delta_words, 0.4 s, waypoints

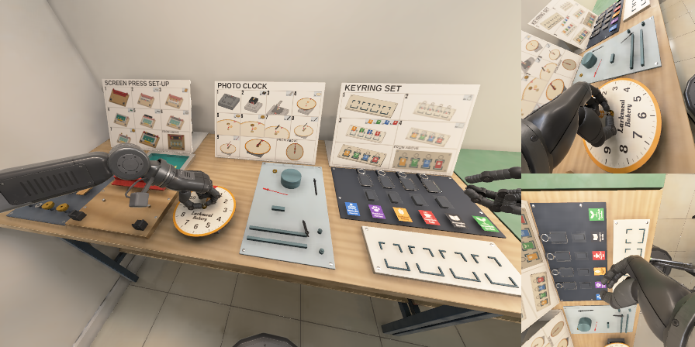R 442 280 252, -56 50 66, 33 87 -38, 10, tips 15 35 124, 23 59 125, 6 59 125, -10 41 66, -22 39 60. L -176 411 312, 3 100 0, -94 3 -35, 3, tips 18 -33 107, 19 -57 107, 6 -44 65, -10 -42 58, -22 -42 52. Base. Head 10 32. Camera 1253, -2 68 74, 100 3 0

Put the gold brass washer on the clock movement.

R right 0 close 1t500500500i500500500m500500500r500500500l500500500 L left 1 down 5 tipaway 0 close 3t500496498i501505498m500500500r500501500l501501501 B500500500 E500500
